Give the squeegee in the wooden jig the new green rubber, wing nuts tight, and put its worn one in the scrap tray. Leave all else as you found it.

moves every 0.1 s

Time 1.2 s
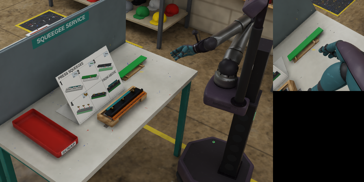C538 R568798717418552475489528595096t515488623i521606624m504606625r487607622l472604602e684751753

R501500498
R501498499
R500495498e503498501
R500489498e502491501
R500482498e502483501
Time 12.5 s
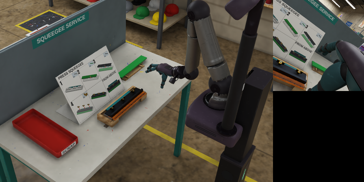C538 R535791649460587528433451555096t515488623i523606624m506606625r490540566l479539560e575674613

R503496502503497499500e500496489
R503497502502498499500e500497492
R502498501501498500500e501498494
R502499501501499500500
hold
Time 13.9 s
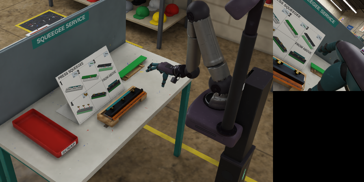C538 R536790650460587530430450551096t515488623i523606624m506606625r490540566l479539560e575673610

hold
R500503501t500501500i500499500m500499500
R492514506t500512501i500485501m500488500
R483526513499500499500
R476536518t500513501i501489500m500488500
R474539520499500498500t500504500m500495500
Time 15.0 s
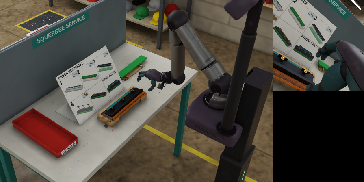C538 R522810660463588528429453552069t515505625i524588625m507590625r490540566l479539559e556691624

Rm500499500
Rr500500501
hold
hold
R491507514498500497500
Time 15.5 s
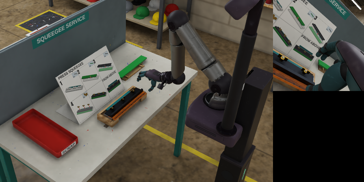C538 R522810660463589528429454552070t515504624i524589625m507589625r490540566l478539560e556691624

R481514528496500494500
R474519539494500492500
R472520541493500491500
R472520541493500491500
R474519538494500491500
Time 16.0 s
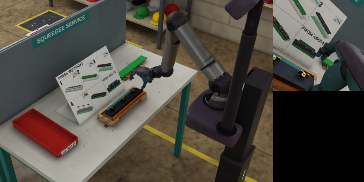C538 R511818676474595519424468556070t515504624i524589625m507589625r490540566l478539560e555695627

R483513527496500494500
R492506514
R499501504
hold
hold
hold
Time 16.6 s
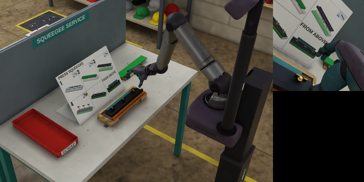C538 R507821681478596517423472557070t515504624i524589625m507589625r490540566l478539560e555697630

hold
R491513505
R482524509
R482530508
R489527505
R497517505500500500500
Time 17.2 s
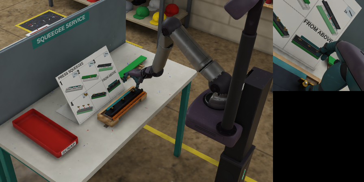C538 R502829684478596516422472557070t515504624i524589625m507589625r490540566l478539560e550705633

R500508508
R500502510
R498501510
R495501508
R493500507
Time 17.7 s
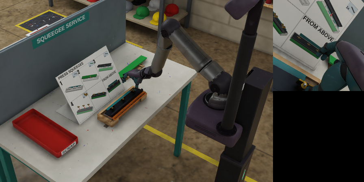C538 R500831687478596516422473557074t516500624i524589625m507589625r490540566l478539560e550708635

R491500505t499505500
R490500503e495504497
R489500500t500509501e493504495
R489500497t501509501e493503494
R491500494t504509501e493502493
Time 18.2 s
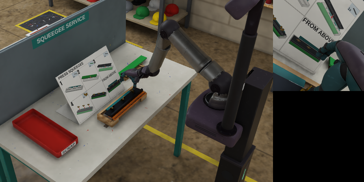C538 R497831688478596516422473557074t511500624i524589625m507589625r490540566l478539560e549709634

R493500491t506509501
R496500489t507507501
R498500487t508505501
R501501487t508501500
R504501488t508498500
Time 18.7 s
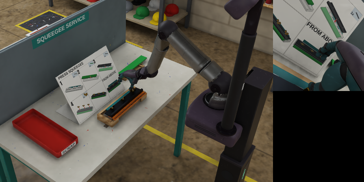C538 R495831685478596516422472556062t512512625i524589625m507589625r490540566l478539560e547709631

R508502489t507494500
R509501492t506492500
R503495498t504490500
R496489501t501490500
R491482494t499491499
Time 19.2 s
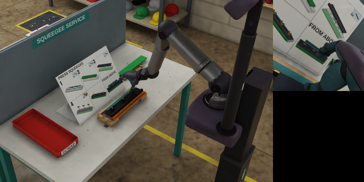C538 R496830682478596516422472557067t521507625i524589625m507589625r490540566l478539560e547707630

R489479481t496497500
R486484464t495501500
R484493455
R485506457
R489516466
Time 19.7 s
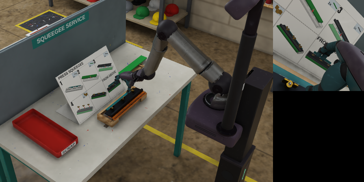C538 R489824668478596516422472557071t515504624i524589625m507589625r490540566l478539560e543702618

R494521480
R498521491
R500514501
R500507507
R499502510
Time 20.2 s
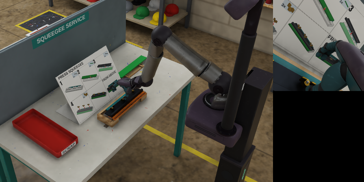C538 R487831664478596516422472557071t515504624i524589625m507589625r490540566l478539560e539707616

R497501510
R495500508
R493500507
R491500505t499504500
R490500503t499507501
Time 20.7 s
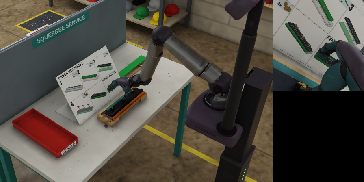C538 R485831667478596516422473557076t515498624i524589625m507589625r490540566l478539560e539708618

R489500500t500509501
R490500497t502510501
R491500494t504511501
R492500491t506510501
R495500489t507508501
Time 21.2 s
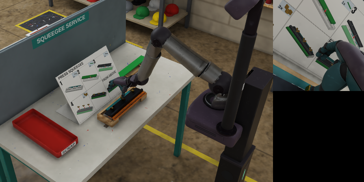C538 R481831667478596516422473557070t510505624i524589625m507589625r490540566l478539560e538709616

R498500487t509505500
R502501487t509501500
R505501488t508497500
R508501490t506493500
R509500493t504492500
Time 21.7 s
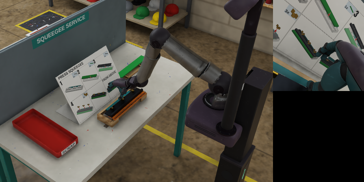C538 R480831662478596516422472556061t518513624i524589625m507589625r490540566l478539560e537708613

R504495498t503490500
R496489502t501490500
R492482497t499491500
R491479487t496497500
R489484473t496501500
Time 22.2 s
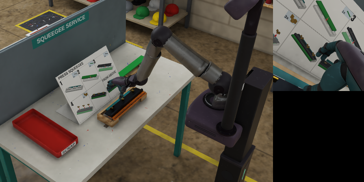C538 R479825660478596516422472557072t519502624i524589625m507589625r490540566l478539560e538704610

R487492463t496502500e493495463
R485498457t498502500e490500458
R485500457e490502458
R491501470e494502471
R496501485e497501486
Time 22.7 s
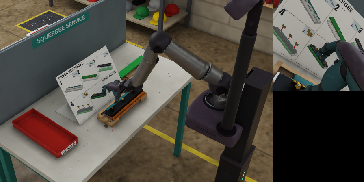C538 R473823644478596516422472557070t515504624i524589625m507589625r490540566l478539560e535703594

Re499501496
hold
hold
hold
hold
R502499500
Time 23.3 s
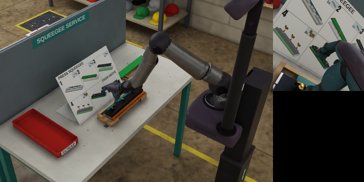C538 R472823643478596516422472557070t515504624i524589625m507589625r490540566l478539560e535703593

R501499500
hold
hold
hold
R502510500
R502519500
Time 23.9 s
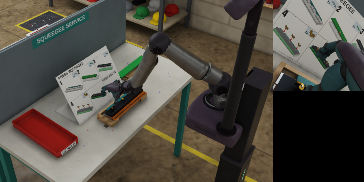C538 R472825643478596516422472557070t515504624i524589625m507589625r490540566l478539560e535703593

R502523501
R502519502
R501511505
R501506507
R499502509
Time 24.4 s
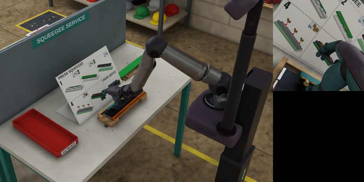C538 R472831645478596516422472557070t515504624i524589625m507589625r490540566l478539560e532709596

R498501510
R495500508
R493500507
R491500505
R490500504t499507501
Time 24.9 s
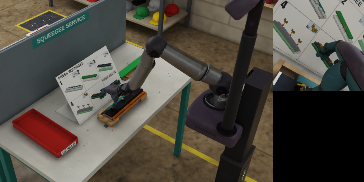C538 R470831647478596516422473557076t514498624i524589625m507589625r490540566l478539560e531710598

R489500500t500509501
R489500497t501510501
R491500494t503511501
R493500491500500501500t506511501
R495500489t508509501
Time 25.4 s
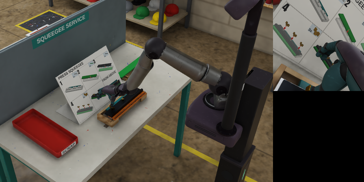C538 R466831646478596516422473556068t509506624i524589625m507589625r490540566l478539560e531711596

R497499487t510506501
R501500487t510503500
R505500488t510498500
R508501490t507495500
R509500493t505492500
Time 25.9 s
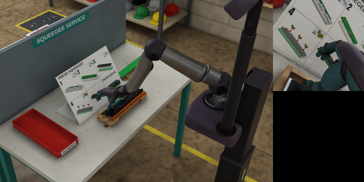C538 R466830642478596516422472556060t518514624i524589625m507589625r490540566l478539560e530710592

R504495498t503490500
R499488503t501489500
R506481507501500502500t498490500
R521477508502500504500t496494500
R540481509504500506500t495500500e512481506
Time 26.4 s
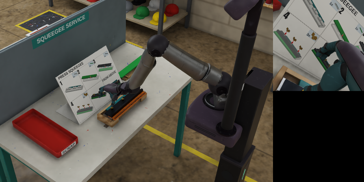C538 R470824643475595518423470556073t518501624i524589625m507589625r490540566l478539560e533706593

R552488509505500507500
R558495509506500508500t498503500
R560497509506500509500
R561498510506500509500
R561498510506500508500
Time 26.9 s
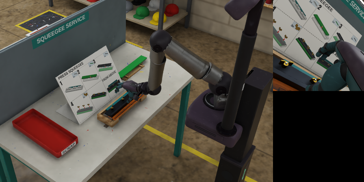C538 R491821647465590525427457553070t515504624i524589625m507589625r490540566l478539560e536703598

R561498510506500508500
R560497510506500508500
R561498510506500509500
R557498510505500509500
R541499507504500506500
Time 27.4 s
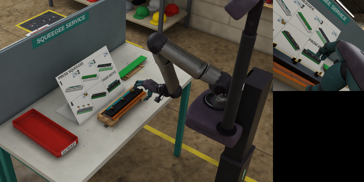C538 R518819652454582534434443549070t515504624i524589625m507589625r490540566l478539560e533711608

R522500504
hold
hold
R502501500
R501502500500500501500t500506500i500494500m500494500
R499509497503500505500t500512500i500488500m500488500
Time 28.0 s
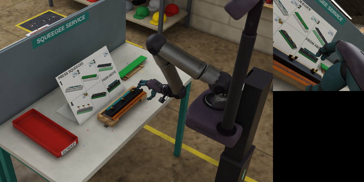C538 R521819652453581535435441548067t515505624i524588625m507588625r490540566l478539560e532715611

R495516494507499510500t500511500i500488500m500488500
R493522491510499514500t500511500i500488500m500488500e483557506
R493524490511500515500t500510500i500488500m500488500
R493525490511500516500t500509500i500495500m500495500
R493525490511500516500t500503500i500495500m500495500e492560501
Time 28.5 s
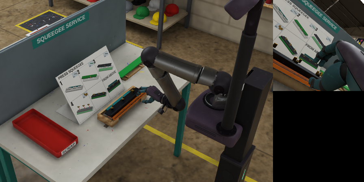C538 R517826649439566544446425539031t515523625i524569625m506569626r490540566l478539560e527737614

R494526491511500516500t500504500
R493525490511500515500t500503499m500497499r500500499l501500499e485565445
R492525490511500515500t501515496i499493498m499493497r500500498l501500498e487567426
R490522489511499515500t500504499i500498499m500498499r500500499l500500499e493564421
R490520494509500514500t500508498i499496499m500496499r500501498l500500498e503550452
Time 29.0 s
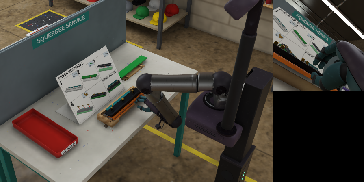C538 R514835646428546552463411526015t516533623i523563624m506563624r490540565l479539559e522765596

R489518501507501512500t499494502i500504501m500504502r500500501l500500501e506537471
R488515506506501509500e507529481
R487512508505501506500i501503501e506521483
R487507508503500504500e504514485
R488504508e502507488
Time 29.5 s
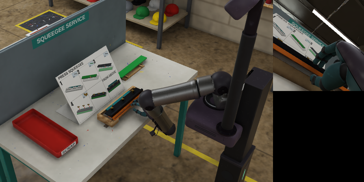C538 R507841647422528556477404516023t515528624i524566625m506566625r490540566l479539560e525779586

R489502509e501503490
R490501508e501502491
R494500506
hold
hold
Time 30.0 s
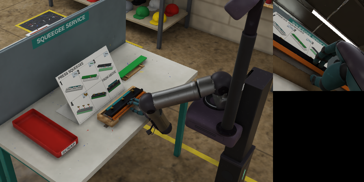C538 R503842650422527556478404516023t515528624i524566625m506566625r490540566l479539560e526780583

R501501500
hold
Rt500505500i500495500m500495500
hold
Rt500505500i500495500m500494500
Rt500504500i500495500m500494500
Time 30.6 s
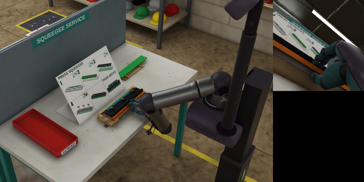C538 R503842650422528556478404516014t515532624i524561625m506561626r490540566l479539560e526780583

Rt500504500i500495500m500494500
Rt500504500m500499499
Rt500504500i499500500
Rt501509497i498494498m500493497
Rt503526488i497484494m499484493r500501498l500500498
Rt506539477i496476489m498477488r500500497
R503501500t507543472i495475487m498476486r500500497l501500497
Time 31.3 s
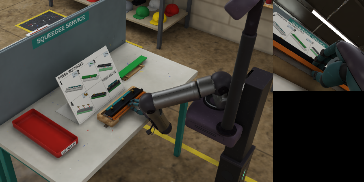C538 R503842650422527556478404516005t515538624i523557626m506558625r490540564l479539558e526780583

R509501496m498476486r500500497
R515501491r500500497l501501498e499498502
R520501486r500500497l500500498e499498502
R521502485r500500497l500500498
R519502487
